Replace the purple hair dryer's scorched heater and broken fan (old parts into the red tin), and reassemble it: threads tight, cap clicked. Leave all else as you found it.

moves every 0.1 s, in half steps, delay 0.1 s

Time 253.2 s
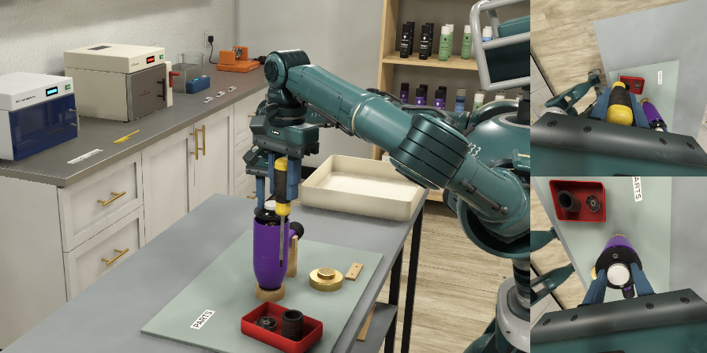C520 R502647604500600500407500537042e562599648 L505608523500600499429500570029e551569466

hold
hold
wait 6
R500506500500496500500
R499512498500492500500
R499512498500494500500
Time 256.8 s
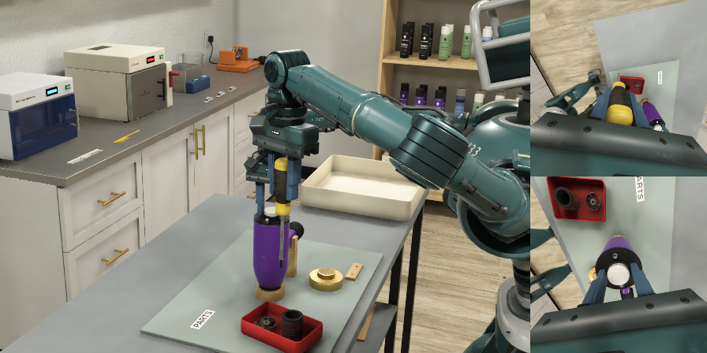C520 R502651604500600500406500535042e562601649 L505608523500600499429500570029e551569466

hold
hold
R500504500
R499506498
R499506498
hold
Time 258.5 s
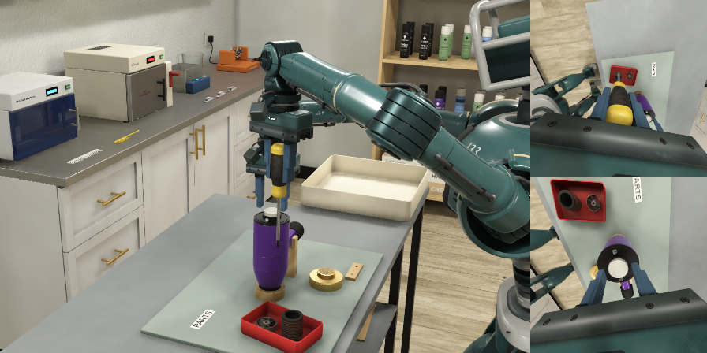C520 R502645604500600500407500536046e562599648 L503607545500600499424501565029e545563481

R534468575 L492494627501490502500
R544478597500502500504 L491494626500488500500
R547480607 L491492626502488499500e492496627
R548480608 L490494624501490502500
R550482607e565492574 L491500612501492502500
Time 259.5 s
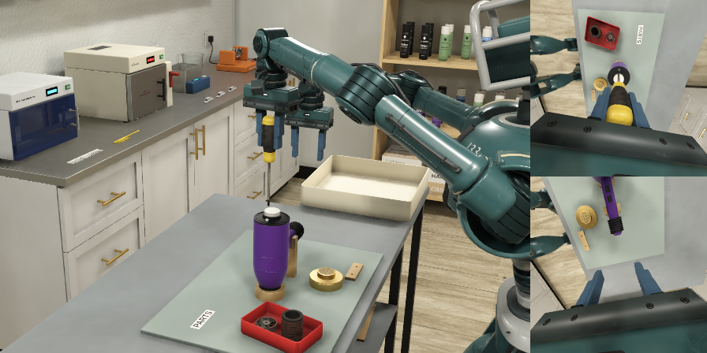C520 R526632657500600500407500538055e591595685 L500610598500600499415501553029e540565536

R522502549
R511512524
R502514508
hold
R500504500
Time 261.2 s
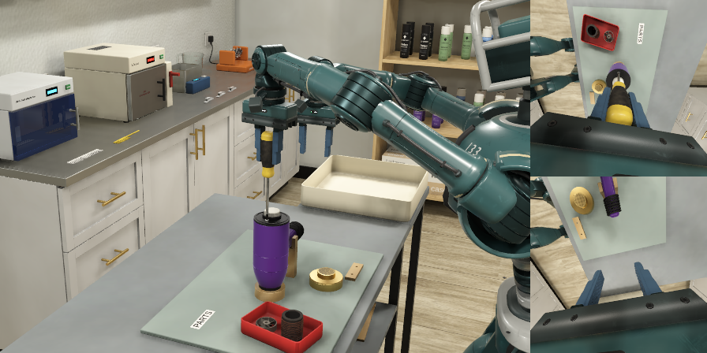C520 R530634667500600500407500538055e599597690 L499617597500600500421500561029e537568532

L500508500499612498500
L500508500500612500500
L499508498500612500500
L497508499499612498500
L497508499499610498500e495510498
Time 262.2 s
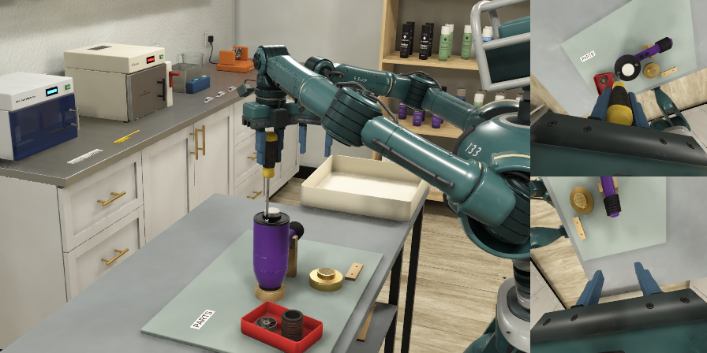C520 R530634667500600500407500538055e599597690 L500617597499600499587501550029e533574531

L498508501500612500500
L498508501500612500500
L496508502499612498500
L496508502499612498500e496508502
L499508503500612500500
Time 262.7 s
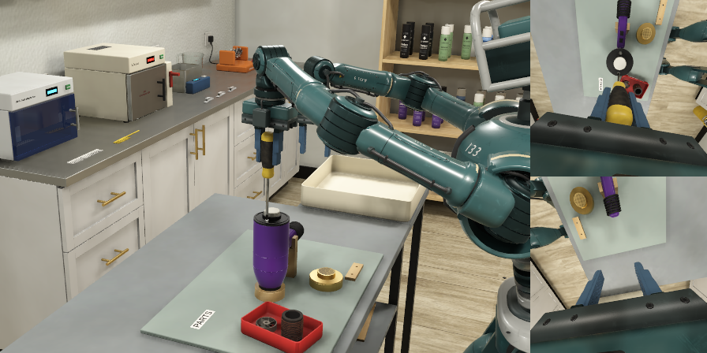C520 R530634667500600500407500538055e599597690 L499617597499600500581500441029e532578530

L499508503500612500500
L498508501499612498500
L499508503499612498500
L499508503500612500500
L499508503500612500500
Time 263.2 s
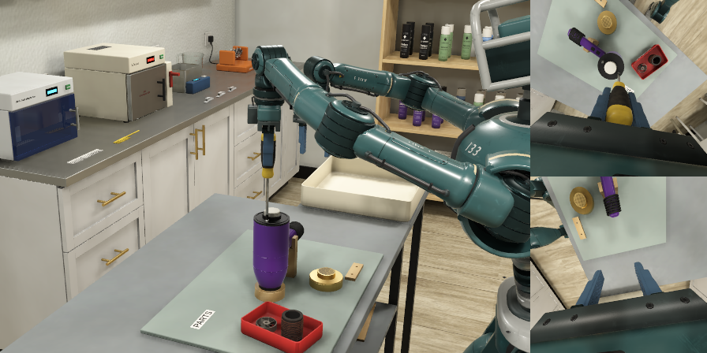C520 R530634667500600500407500538055e599597690 L499618597500600500490500401029e531579531

L498508501499604498500
L498508501499564498500
L500508500500524500500
hold
hold
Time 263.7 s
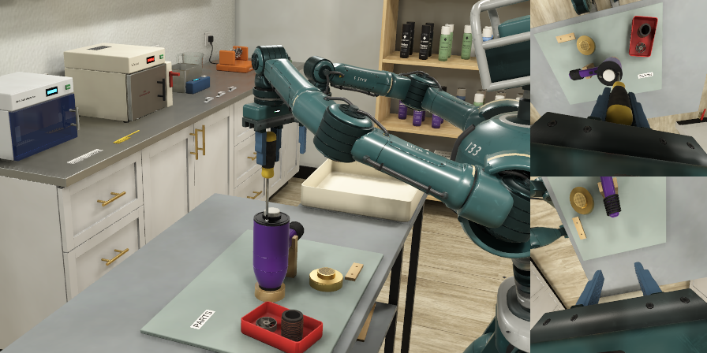C520 R530634667500600500407500538055e599597690 L499618597500600500428500431029e530581531

L498498501499494498500
L498490501499482498500
L500488500500444500500
L500492500501408502500
L499498498500392500500e505486497
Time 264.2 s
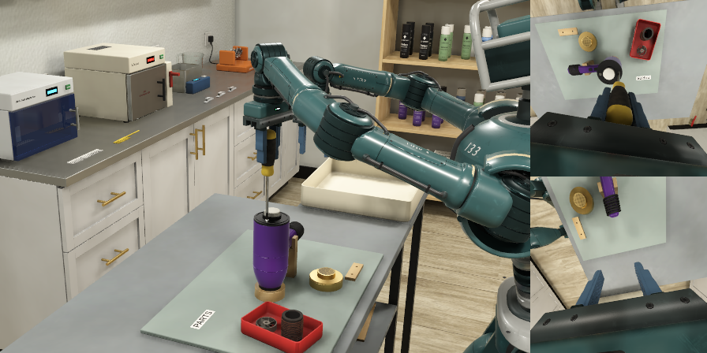C520 R530634667500600500407500538055e599597690 L499616597500600500443500418029e531580532

L499500498502388499500
L500498500500386500500
L502498499500388500500
L502500499500388500500
L499500498501388502500
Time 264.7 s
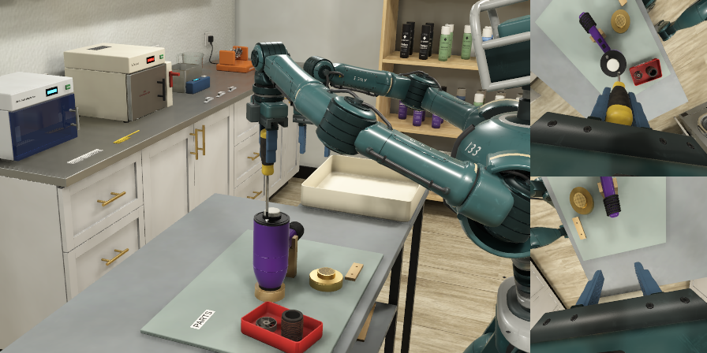C520 R530634667500600500407500538055e599597690 L499616597500600500543500410029e532577531

L500500500501388502500
L502498499500386500500
L502500499500386500500
L502500499500388500500e507486501
L503500501500388500500
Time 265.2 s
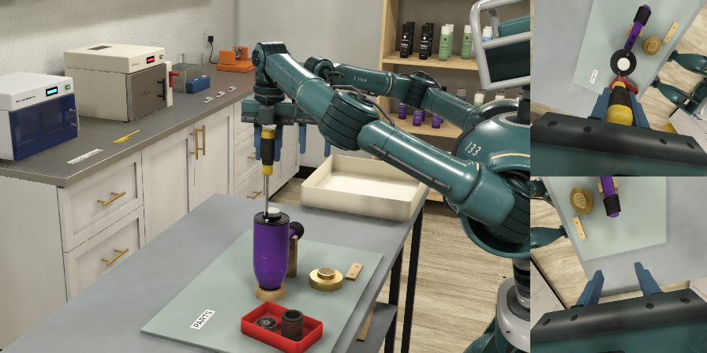C520 R530634667500600500407500538055e599597690 L499616597500600500600500494029e532575531

L501498502501388502500
L501498502501388502500
L500500500500386500500
L501500502502386499500
L501500502500388500500
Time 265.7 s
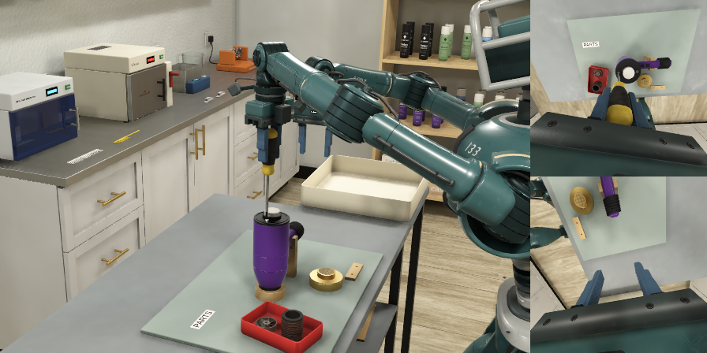C520 R530634667500600500407500538055e599597690 L499616597500600499554501584029e534572531

L500498500500388500500e511484503
L500498500500388500500
L501500502500388500500
L499500503500394500500
L498504501500434500500
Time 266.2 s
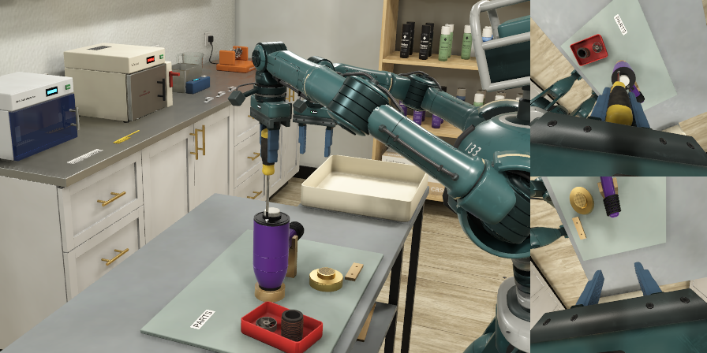C520 R530634667500600500407500538055e599597690 L500616597500600500452500588029e536569532

L500508500500478500500
L499512498500500500500
L499512498500514500500
L502508499500552500500
L500506500500592500500
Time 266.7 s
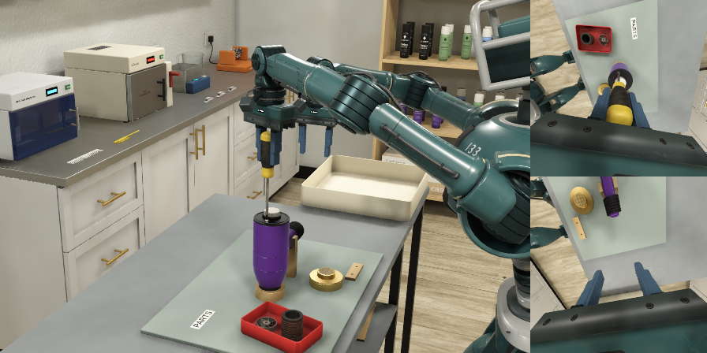C520 R530634667500600500407500538055e599597690 L499618597500600500432500573029e536569532

L500506500500612500500
L500506500500616500500
L500506500500616500500e494510497
L499506498500614500500
L497506499500614500500
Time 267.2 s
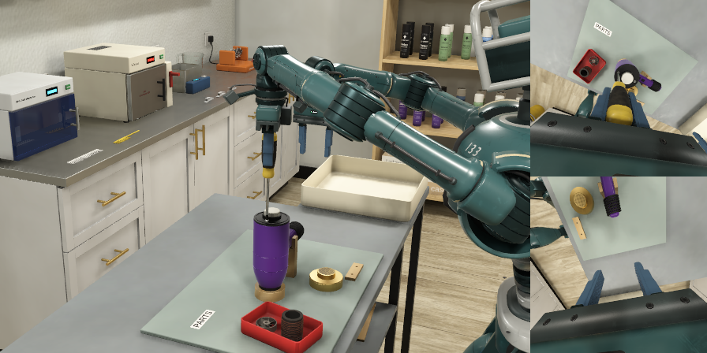C520 R530634667500600500407500538055e599597690 L500618597500600500522501597029e535572531

L497506499499616498500
L498506501499616498500
L498506501500616500500
L497506499500616500500
L497506499500614500500
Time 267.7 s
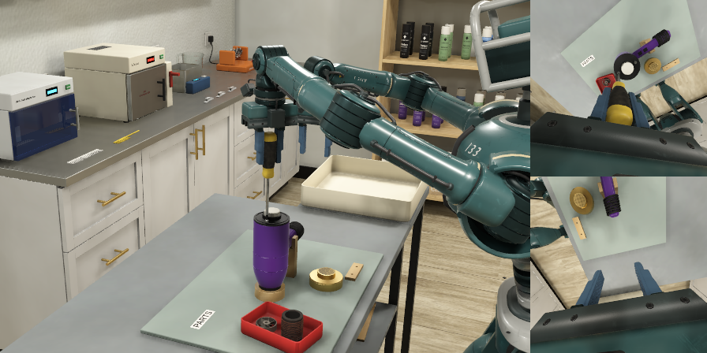C520 R530634667500600500407500538055e599597690 L499618597500600499596501527029e533575531

L498506501500614500500e495508498
L498506501500616500500
L498506501500616500500
L496506502499616498500
L497506504499614498500
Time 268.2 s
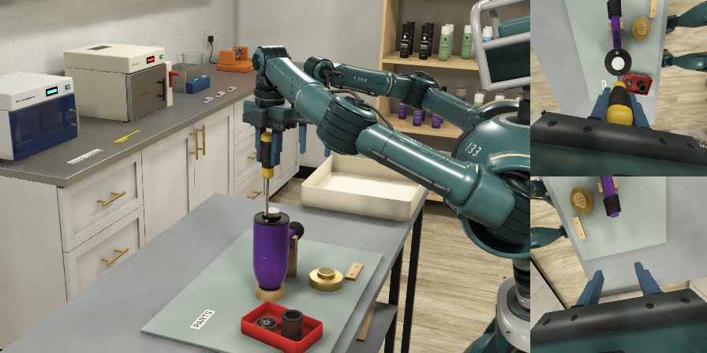C520 R530634667500600500407500538055e599597690 L499618597499600500570501429029e531578530

L499506503500614500500
L501506502500616500500
L501506502500616500500
L499506503500616500500
L499506503499608498500e501504502
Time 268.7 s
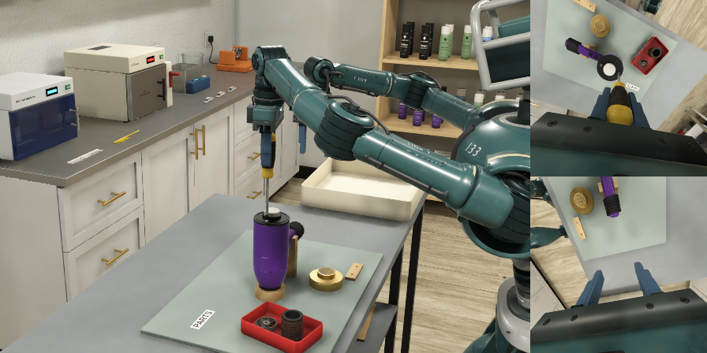C520 R530634667500600500407500538055e599597690 L499618597500600500471500404029e531580531

L501506502499568498500
hold
L500506500
hold
hold
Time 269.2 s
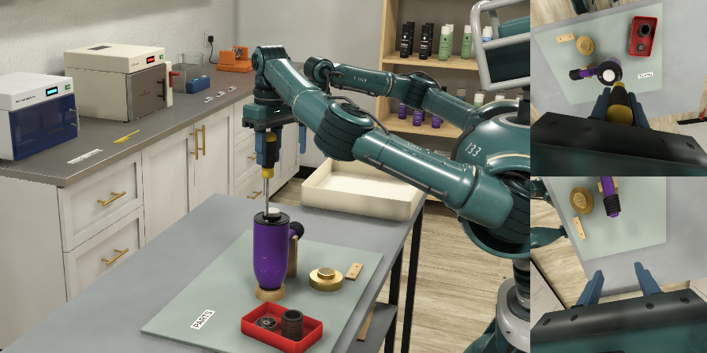C520 R530634667500600500407500538055e599597690 L499618597500600500428500431029e531581531

L500498500500496500500
L500490500500484500500
L500488500500446500500
L500494500500408500500
L500498500500392500500
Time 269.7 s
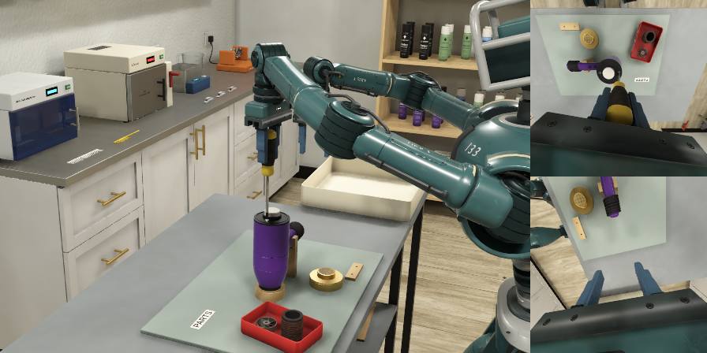C520 R530634667500600500407500538055e599597690 L499616597500600500451500413029e531580532

L499498498500388500500
L499498498501386502500
L499500498501386502500
L502500499502388499500
L502500499502388499500
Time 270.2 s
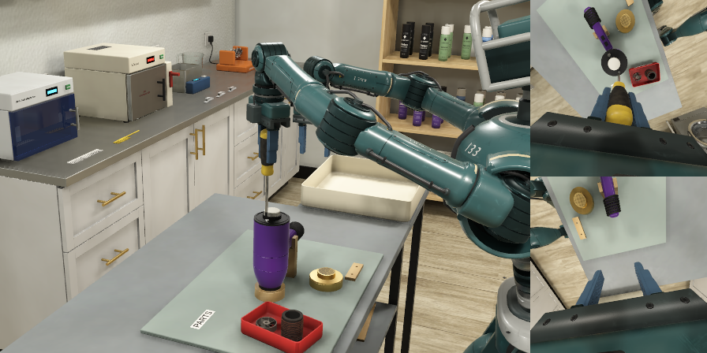C520 R530634667500600500407500538055e599597690 L499616597500600500552500415029e532578531

L502500499500388500500e506484499
L502500499500388500500
L503498501500388500500
L500498500500386500500
L501500502500386500500
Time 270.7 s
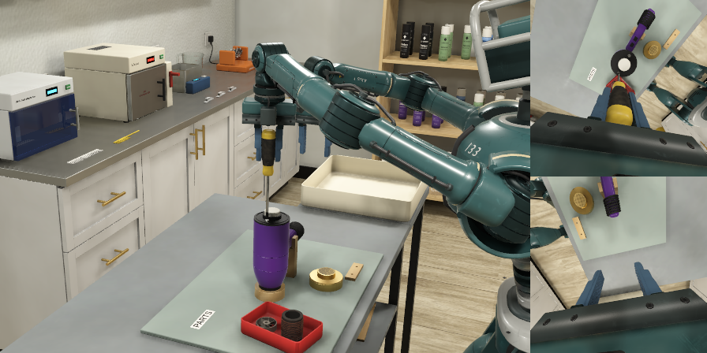C520 R530634667500600500407500538055e599597690 L499616597500600500600500504029e533575531

L501500502500388500500
L503500501500388500500
L502498499500388500500
L500500500500388500500
L498500501500386500500
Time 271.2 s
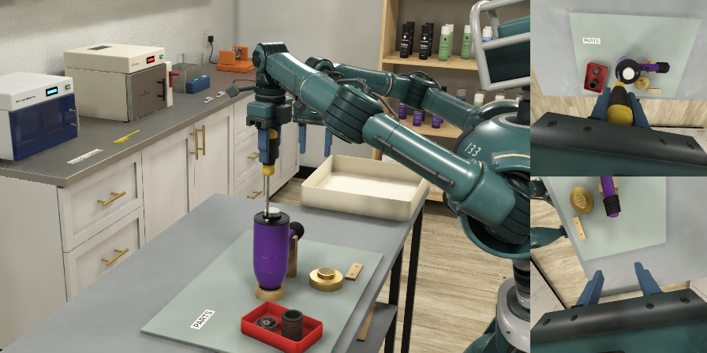C520 R530634667500600500407500538055e599597690 L500616597500600500545500589029e534572531

L501500502500386500500e510482506
L501498502498388501500
L501498502500388500500
L500500500500396500500
L499504498500434500500
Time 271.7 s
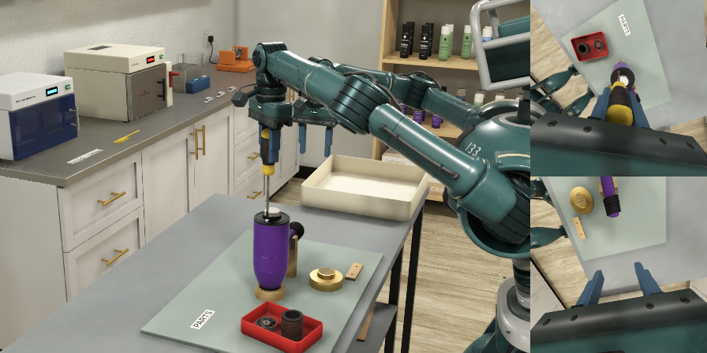C520 R530634667500600500407500538055e599597690 L500616597500600500444500583029e536569532

L500508500
L500510500500500500500
L500512500500514500500
L500508500500554500500
L500508500500594500500
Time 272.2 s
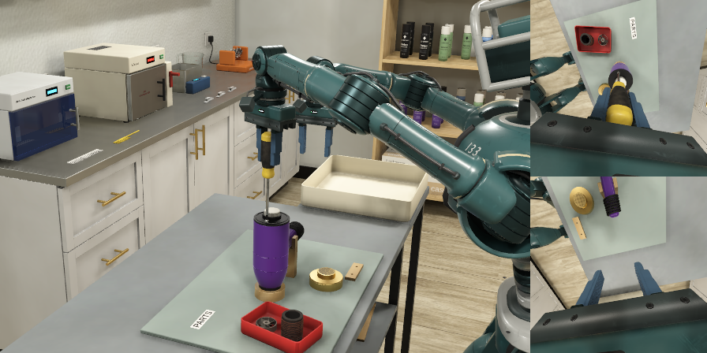C520 R530634667500600500407500538055e599597690 L500618597500600500436500577029e536569532

L500508500499610498500
L500508500499614498500
L499508498500616500500
L499508498500616500500
L497508499499614498500e495510498
